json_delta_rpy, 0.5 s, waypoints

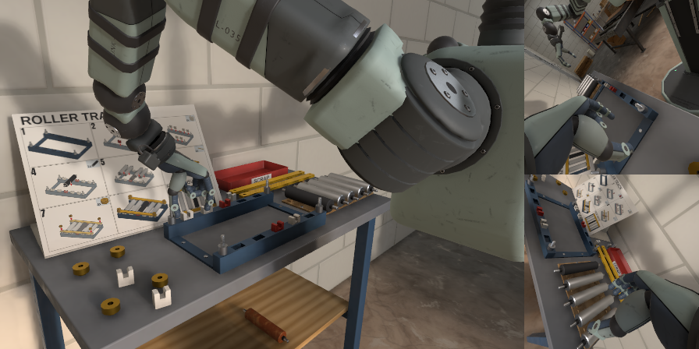R 400 -340 185, -1 1 -100, 91 42 0, 59, tips 13 4 104, 18 76 105, 3 75 105, -10 76 102. L 453 194 117, 0 -2 -100, 16 99 -2, 31, tips 12 -9 105, 13 -69 106, 6 -37 62, -8 -34 56. Base. Camera -71 536 375, 68 -67 -29, -70 -71 2

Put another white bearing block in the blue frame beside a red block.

{"right": {"position": {"x": 0.2, "y": 0.3, "z": 0.1}, "rotation": {"roll": -0.1, "pitch": 0.0, "yaw": 0.0}, "thumb": {"thumb_x": 0.1, "thumb_y": -0.3, "thumb_z": 0.0}, "index": {"index_x": 0.0, "index_y": 0.4, "index_z": -0.2}, "middle": {"middle_x": 0.0, "middle_y": 0.1, "middle_z": 0.0}, "ring": {"ring_x": -0.1, "ring_y": -0.4, "ring_z": 0.0}}, "left": {"position": {"x": 24.6, "y": 116.6, "z": -31.4}, "rotation": {"roll": 0.2, "pitch": 0.4, "yaw": -4.9}, "thumb": {"thumb_x": 0.1, "thumb_y": -0.4, "thumb_z": 0.0}, "index": {"index_x": 0.1, "index_y": 0.3, "index_z": 0.0}, "middle": {"middle_x": 0.0, "middle_y": -0.1, "middle_z": -0.6}, "ring": {"ring_x": 0.0, "ring_y": 0.0, "ring_z": -0.8}}, "base": {"forward": -0.1, "left": -0.2, "turn_left": 0.0}}
